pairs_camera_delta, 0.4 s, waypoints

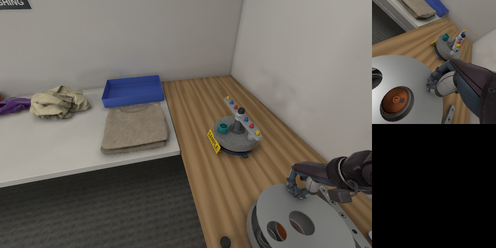R 283 174 426, 0 86 52, -28 -50 82, 5, tips 13 29 105, 20 47 105, 6 46 105, -9 36 47, -18 35 43. Base. Camera 540, 0 -78 -63

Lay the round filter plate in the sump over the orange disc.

position x=+0 y=+15 z=+14 rotation rx=+0.4 ry=+0.4 rz=+1.0 grip=-5 thumb thumb_x=+0 thumb_y=+21 thumb_z=-9 index index_x=-1 index_y=-7 index_z=-2 middle middle_x=-1 middle_y=-9 middle_z=-5 ring ring_x=+0 ring_y=-1 ring_z=+0 little little_x=+0 little_y=+0 little_z=+0 | base forward=+0 left=+0 turn_left=+0.0
